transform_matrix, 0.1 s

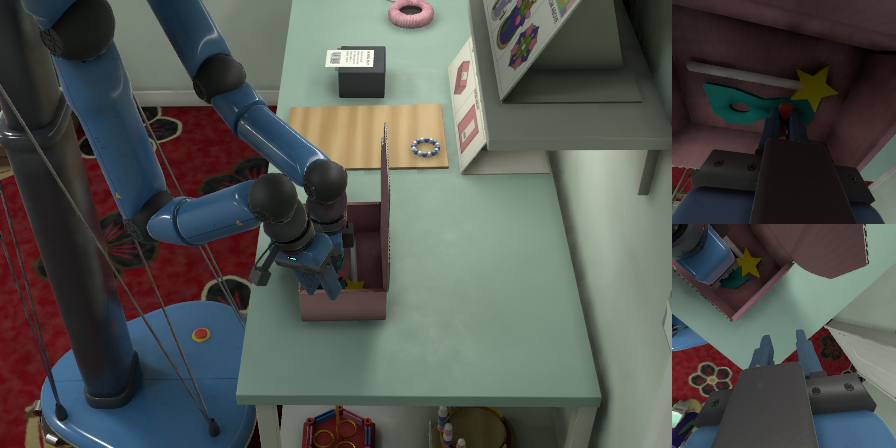R 442 -385 160, 30 8 -95, 83 -51 22, 35. L 448 -222 31, 0 0 -100, 1 -100 0, 15. Base. Camera 511 -1486 1279, -3 75 -66, 100 1 -3
right matrix: 0.463 0.835 0.297 0.442 0.859 -0.506 0.081 -0.385 0.217 0.218 -0.952 0.160; gripper: 0.035
left matrix: 1.000 0.006 -0.001 0.448 0.006 -1.000 -0.003 -0.222 -0.001 0.003 -1.000 0.031; gripper: 0.015
base: 0.000 0.000 0.000

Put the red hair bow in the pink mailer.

right matrix: 0.463 0.835 0.297 0.442 0.859 -0.505 0.080 -0.385 0.217 0.218 -0.952 0.160
left matrix: 1.000 0.006 -0.001 0.448 0.006 -1.000 -0.003 -0.222 -0.001 0.003 -1.000 0.030; gripper: 0.055
